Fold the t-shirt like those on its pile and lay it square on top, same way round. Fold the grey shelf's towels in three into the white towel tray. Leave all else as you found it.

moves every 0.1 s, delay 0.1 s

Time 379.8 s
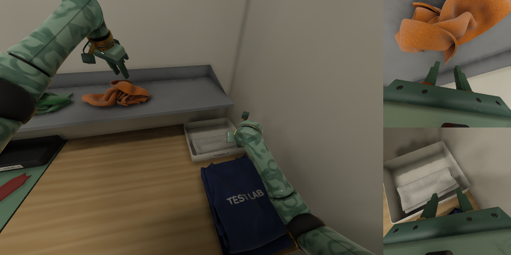C540 R556612366513573567599487495044e578607272 L429545388494589545409476534036e414529302 E500540

L500512510496500501500
L499514509497499501500
L498514508498499501500
L498515507
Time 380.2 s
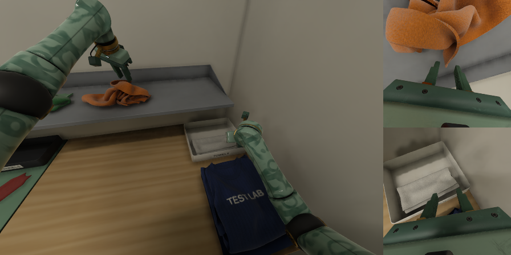C540 R556613365513573567599487495044e578607272 L429551392493591541409477535036e422528304 E500540

L499514507
L499512505
L500509503
hold
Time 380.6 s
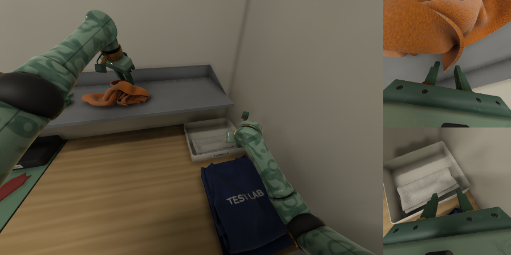C540 R556613366513573567599487495044e578607272 L428557395492592540409477535036e426529305 E500540

L500501500
hold
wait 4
L499498499
hold
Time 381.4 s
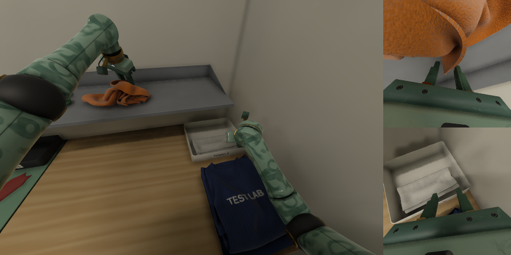C540 R556612366513573567599487495044e578607272 L428558396492591540409477535036e427529305 E500540

L500499499
hold
hold
L500500499500500500464
hold
